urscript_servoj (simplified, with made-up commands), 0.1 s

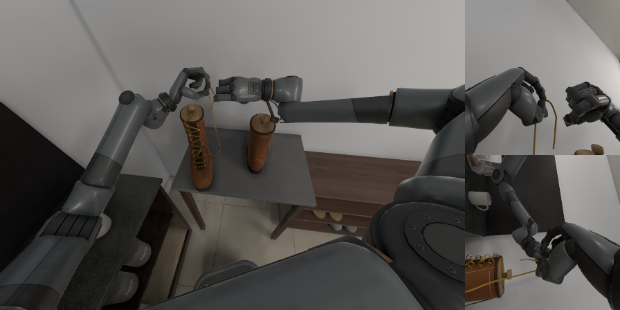R joints 77 85 -93 110 34 44 3, 587 -103 366, 64 67 -37, -44 72 53, 4, tips 17 32 108, 25 61 109, 6 44 75, -13 40 67. L joints 44 24 -21 87 131 -35 -40, 632 -85 392, -4 -98 -18, -52 17 -83, 0, tips 17 -39 108, 24 -50 108, 6 -44 65, -13 -42 58. Torso joints 633. Base. Camera 125 -21 629, 62 -17 -76, -27 -96 0
right: servoj([1.3422, 1.4902, -1.6205, 1.9220, 0.5858, 0.7638, 0.0524])
right: rq_move(245)
right: set_thumb([0.017, 0.032, 0.108])
right: set_index([0.025, 0.061, 0.109])
right: set_middle([0.006, 0.044, 0.075])
right: set_ring([-0.013, 0.040, 0.067])
left: servoj([0.7688, 0.4229, -0.3703, 1.5157, 2.2821, -0.6083, -0.6900])
left: rq_move(255)
left: set_thumb([0.017, -0.039, 0.108])
left: set_index([0.024, -0.050, 0.108])
left: set_middle([0.006, -0.044, 0.065])
left: set_ring([-0.013, -0.042, 0.058])
set_torso([0.633])
set_base([0.000, 0.000, 0.0000])

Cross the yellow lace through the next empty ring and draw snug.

right: set_ring([-0.013, 0.040, 0.066])
left: servoj([0.7698, 0.4236, -0.3707, 1.5153, 2.2820, -0.6084, -0.6890])
left: set_thumb([0.018, -0.044, 0.105])
left: set_index([0.024, -0.046, 0.106])
set_base([0.000, 0.000, -0.0002])
